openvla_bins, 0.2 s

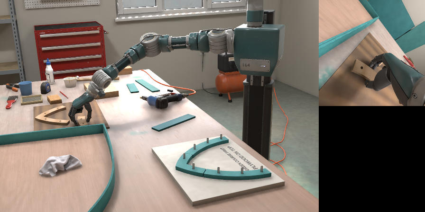R -372 68 1868, -4 90 44, -95 10 -29, 43, tips 15 18 125, 24 76 125, 7 76 126, -10 40 67, -22 39 59. Base. Camera 684, -4 -95 -32

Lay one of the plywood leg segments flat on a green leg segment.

128 128 128 128 128 128 92 128 130 128 128 126 128 128 125 128 128 128 128 128 128 128 128 128 128
